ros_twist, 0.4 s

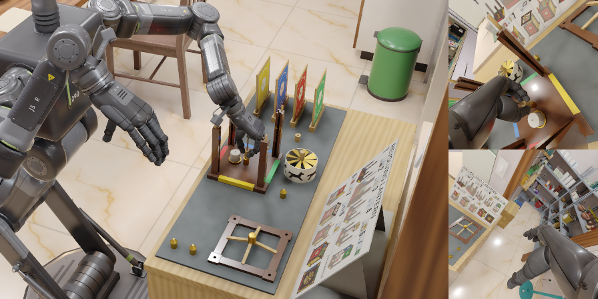R 416 -360 1366, 0 0 -100, 100 0 0, 96, tips 15 -12 123, 21 106 124, 4 106 125, -13 107 122, -28 104 102. L 467 220 915, -11 8 -99, -99 -7 10, 7, tips 15 -36 124, 24 -57 125, 7 -58 124, -10 -42 59, -21 -40 54. Base. Camera 867 -1164 2119, -25 73 -64, 94 35 3

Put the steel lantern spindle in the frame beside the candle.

right_twist: {linear: {x: 0.000, y: 0.000, z: 0.000}, angular: {x: 0.00, y: 0.00, z: 0.00}}
right_gripper: {position: 0.096}
right_thumb: {thumb_x: 0.000, thumb_y: 0.000, thumb_z: 0.000}
right_index: {index_x: 0.000, index_y: 0.000, index_z: 0.000}
right_middle: {middle_x: 0.000, middle_y: 0.000, middle_z: 0.000}
right_ring: {ring_x: 0.000, ring_y: 0.000, ring_z: 0.000}
right_little: {little_x: 0.000, little_y: 0.000, little_z: 0.000}
left_twist: {linear: {x: -0.001, y: 0.000, z: -0.001}, angular: {x: 0.00, y: 0.00, z: 0.00}}
left_gripper: {position: 0.009}
left_thumb: {thumb_x: -0.001, thumb_y: 0.015, thumb_z: 0.003}
left_index: {index_x: 0.004, index_y: -0.013, index_z: 0.003}
left_middle: {middle_x: 0.000, middle_y: -0.009, middle_z: 0.002}
left_ring: {ring_x: 0.000, ring_y: 0.000, ring_z: 0.000}
left_little: {little_x: 0.000, little_y: 0.000, little_z: 0.000}
cmd_vel: {linear: {x: 0.000, y: 0.000}, angular: {z: 0.000}}
